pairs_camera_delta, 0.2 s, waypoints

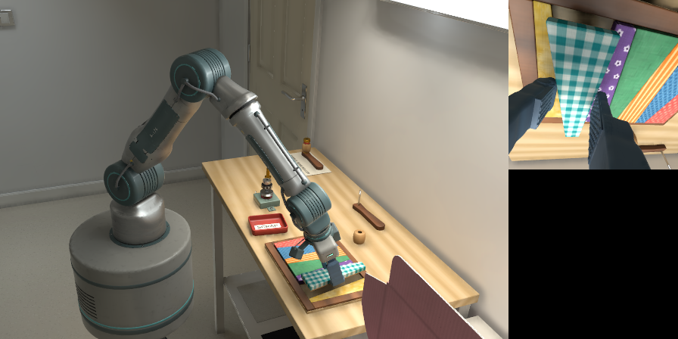R 190 242 1274, 28 67 69, -29 -62 73, 42. Base. Camera 844, 1 -90 -45

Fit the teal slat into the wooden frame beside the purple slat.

position x=-2 y=+6 z=+2 rotation rx=-0.8 ry=-0.7 rz=+1.3 grip=-9 | base forward=+0 left=+0 turn_left=+0.0
